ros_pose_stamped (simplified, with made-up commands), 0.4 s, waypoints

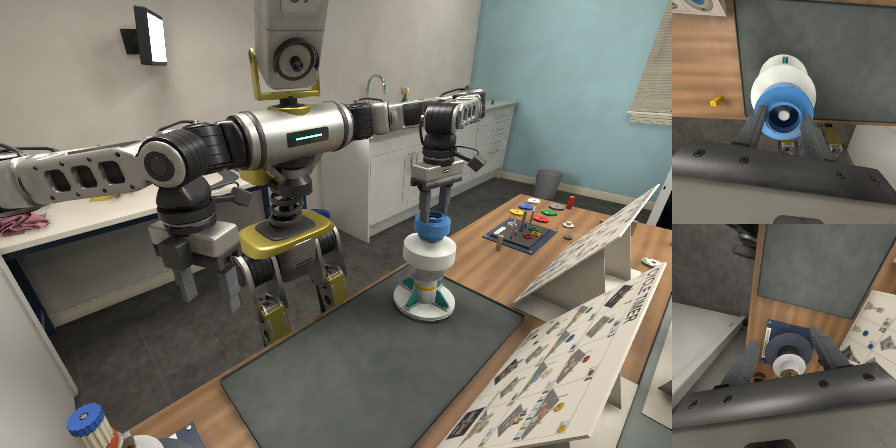R 310 -345 274, 0 0 -100, 89 45 0, 70. L 358 157 263, 2 -1 -100, -18 -98 0, 47. Base. Camera 728 -448 578, -69 58 -44, 66 75 -3
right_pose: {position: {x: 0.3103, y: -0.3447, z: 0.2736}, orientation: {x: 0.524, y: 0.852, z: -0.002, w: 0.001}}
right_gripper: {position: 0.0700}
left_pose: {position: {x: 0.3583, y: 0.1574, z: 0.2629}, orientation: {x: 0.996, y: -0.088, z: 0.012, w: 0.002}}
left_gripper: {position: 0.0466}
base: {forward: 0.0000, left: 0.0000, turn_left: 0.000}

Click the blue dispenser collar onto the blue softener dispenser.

right_pose: {position: {x: 0.3105, y: -0.3442, z: 0.2743}, orientation: {x: 0.524, y: 0.852, z: -0.002, w: 0.001}}
left_pose: {position: {x: 0.3571, y: 0.1575, z: 0.2695}, orientation: {x: 0.996, y: -0.089, z: 0.008, w: 0.002}}
left_gripper: {position: 0.0366}
base: {forward: -0.0002, left: 0.0000, turn_left: 0.000}
